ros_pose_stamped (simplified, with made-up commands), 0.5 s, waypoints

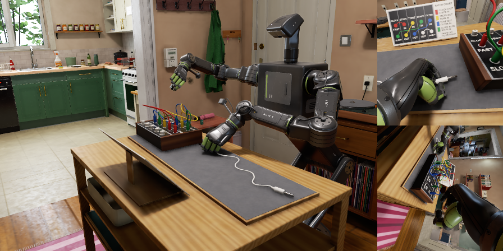R 446 -409 196, 70 -13 -71, 21 98 3, 13, tips 17 27 106, 17 67 108, 6 44 74, -10 40 66, -21 39 59. L 523 39 14, 16 -46 -87, -96 -28 -3, 1, tips 18 -33 106, 19 -57 107, 6 -43 72, -10 -40 64, -21 -40 57. Base. Camera 1173 1028 450, -48 -84 -27, -86 50 -3
right_pose: {position: {x: 0.4456, y: -0.4092, z: 0.1963}, orientation: {x: 0.104, y: 0.917, z: -0.030, w: 0.383}}
right_gripper: {position: 0.0129}
right_thumb: {thumb_x: 0.0172, thumb_y: 0.0272, thumb_z: 0.1064}
right_index: {index_x: 0.0172, index_y: 0.0667, index_z: 0.1081}
right_middle: {middle_x: 0.0059, middle_y: 0.0435, middle_z: 0.0744}
right_ring: {ring_x: -0.0101, ring_y: 0.0399, ring_z: 0.0664}
right_little: {little_x: -0.0213, little_y: 0.0391, little_z: 0.0594}
left_pose: {position: {x: 0.5235, y: 0.0388, z: 0.0142}, orientation: {x: 0.770, y: -0.585, z: 0.212, w: 0.141}}
left_gripper: {position: 0.0015}
left_thumb: {thumb_x: 0.0181, thumb_y: -0.0334, thumb_z: 0.1059}
left_index: {index_x: 0.0186, index_y: -0.0565, index_z: 0.1073}
left_middle: {middle_x: 0.0062, middle_y: -0.0433, middle_z: 0.0716}
left_ring: {ring_x: -0.0096, ring_y: -0.0398, ring_z: 0.0636}
left_little: {little_x: -0.0211, little_y: -0.0396, little_z: 0.0573}
base: {forward: 0.0000, left: 0.0000, turn_left: 0.000}

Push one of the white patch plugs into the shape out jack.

right_pose: {position: {x: 0.4456, y: -0.4092, z: 0.1964}, orientation: {x: 0.104, y: 0.917, z: -0.030, w: 0.383}}
right_gripper: {position: 0.0133}
right_thumb: {thumb_x: 0.0172, thumb_y: 0.0267, thumb_z: 0.1066}
right_index: {index_x: 0.0169, index_y: 0.0668, index_z: 0.1082}
right_middle: {middle_x: 0.0059, middle_y: 0.0436, middle_z: 0.0744}
right_ring: {ring_x: -0.0103, ring_y: 0.0399, ring_z: 0.0665}
right_little: {little_x: -0.0206, little_y: 0.0388, little_z: 0.0594}
left_pose: {position: {x: 0.5041, y: 0.0337, z: 0.0917}, orientation: {x: 0.722, y: -0.667, z: 0.177, w: 0.046}}
left_gripper: {position: 0.0000}
left_thumb: {thumb_x: 0.0181, thumb_y: -0.0385, thumb_z: 0.1039}
left_index: {index_x: 0.0198, index_y: -0.0515, index_z: 0.1053}
left_middle: {middle_x: 0.0063, middle_y: -0.0434, middle_z: 0.0658}
left_ring: {ring_x: -0.0096, ring_y: -0.0399, ring_z: 0.0588}
left_little: {little_x: -0.0211, little_y: -0.0407, little_z: 0.0532}
base: {forward: 0.0000, left: -0.0001, turn_left: 0.000}
